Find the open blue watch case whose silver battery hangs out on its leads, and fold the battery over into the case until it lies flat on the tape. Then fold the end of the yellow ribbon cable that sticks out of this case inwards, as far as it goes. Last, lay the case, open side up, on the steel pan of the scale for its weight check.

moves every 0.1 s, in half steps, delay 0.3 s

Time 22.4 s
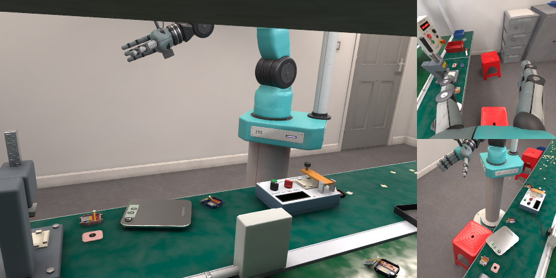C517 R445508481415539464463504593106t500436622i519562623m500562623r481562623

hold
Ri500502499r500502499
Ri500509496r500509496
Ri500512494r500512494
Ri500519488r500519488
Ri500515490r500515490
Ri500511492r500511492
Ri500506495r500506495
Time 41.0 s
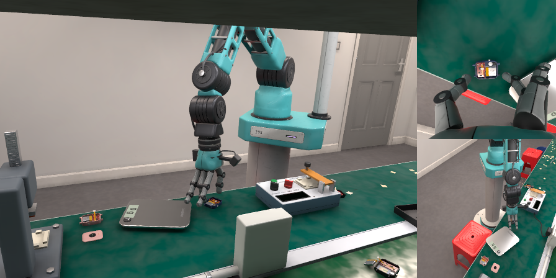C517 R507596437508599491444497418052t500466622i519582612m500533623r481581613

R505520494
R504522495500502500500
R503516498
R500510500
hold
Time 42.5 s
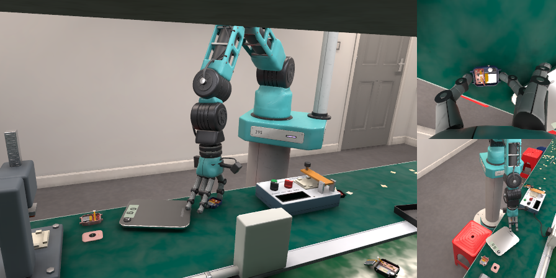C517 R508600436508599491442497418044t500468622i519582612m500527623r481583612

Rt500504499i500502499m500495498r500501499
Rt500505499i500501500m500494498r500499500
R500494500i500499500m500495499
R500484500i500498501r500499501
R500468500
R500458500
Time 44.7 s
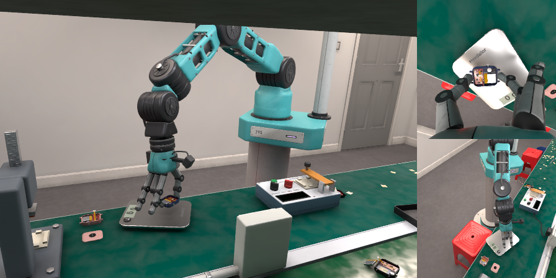C517 R479592420511599491444498417040t500469622i519577616m500525623r481581613

R502508499
R502504499
hold
hold
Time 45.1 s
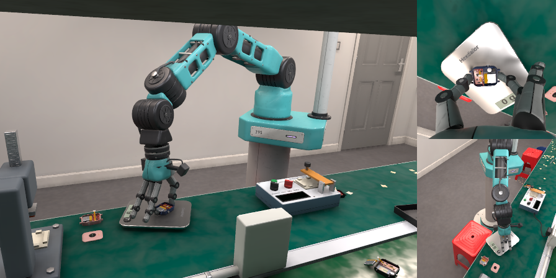C517 R477596419511599490445498417040t500469622i519577616m500525623r481581613

Rt500502500i500502499m500497500
Rt500499500i500501500m500499500
Rm500501500
Rt500499500
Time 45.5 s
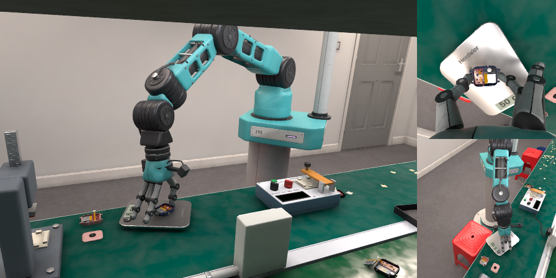C517 R477597418510599490445497417040t500469622i519577616m500525623r481581613

Rt500499500m500501500
Rt500498500m500501500
Rt500494500m500505500
Rt500493500i500506496m500507500r500503498
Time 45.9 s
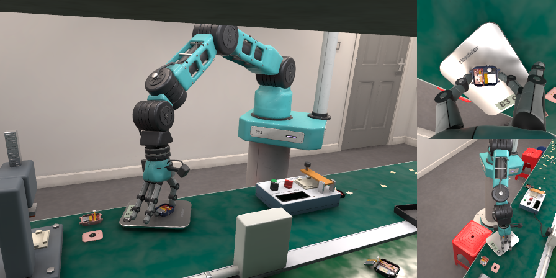C517 R477597418510599490444497417043t500468622i519577616m500526623r481581613

Rt500493500i500507494r500504497
Ri500507495
R500494500i500506495m500503500r500504497
R500484500t500498500m500504500
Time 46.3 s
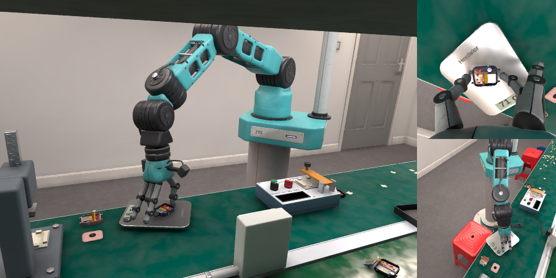C517 R477597418510599490444497417050t500465622i519577616m500530623r481581613

R495468504t500499500r500502498
R490452510t500501500i500501499
R478440521r500502498
R464440535
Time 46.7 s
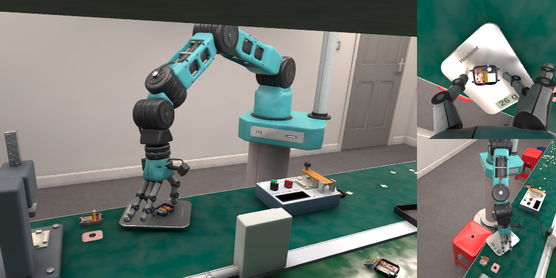C517 R477595418510599490444497417059t500461622i519585610m500534623r481585610

R457450542r500503497
R457464540
R469478528
R484490515
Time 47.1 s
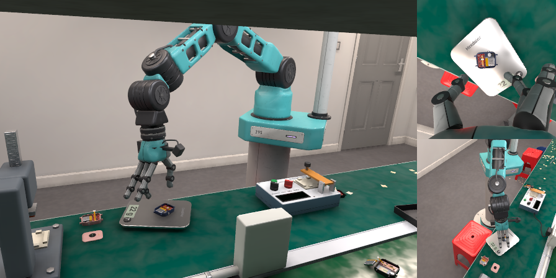C517 R474586422510599490444497417060t500461622i519586609m500536623r481584610

R497498502
hold
hold
hold
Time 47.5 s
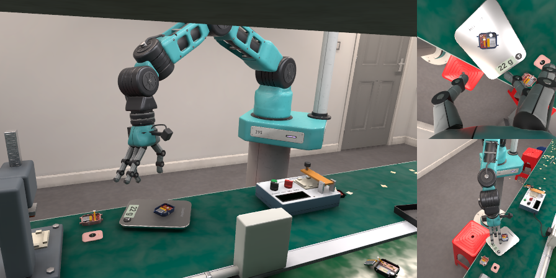C517 R466579429510599490445497417060t500461622i519586609m500536623r481584610

hold
hold
hold
hold
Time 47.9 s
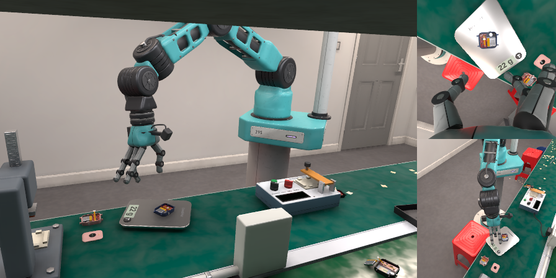C517 R466579429510599490445497417060t500461622i519586609m500536623r481584610

hold
hold
hold
hold
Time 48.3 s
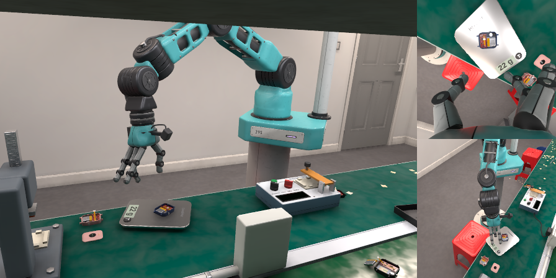C517 R466579429510599490445497417060t500461622i519586609m500536623r481584610

done
